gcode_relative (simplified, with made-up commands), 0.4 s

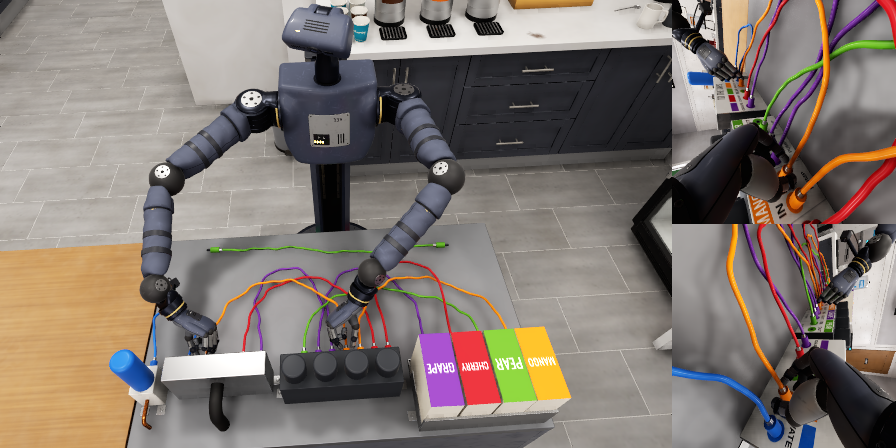R 702 -370 921, 61 -6 -79, -1 100 -9, 9, tips 15 31 124, 15 65 125, 6 44 73, -10 40 66, -22 39 59. L 698 14 922, 64 14 -75, -1 98 17, 7, tips 15 -31 124, 16 -63 125, 7 -43 73, -10 -41 65, -22 -40 59. Base. Camera 1167 -15 2052, -62 2 -79, 5 100 -2

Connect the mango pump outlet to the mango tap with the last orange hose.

T1 G91 G1 X-15.2 Y0.3 Z24.3 A1.1 B-0.1 C-2.5 S4.5
T1 M100 (index) 0.7 -2.3 -0.2
T1 M100 (middle) -0.1 0.2 1.2
T2 G91 G1 X-16.5 Y8.7 Z23.6 A-1.4 B-0.3 C2.0 S6.8
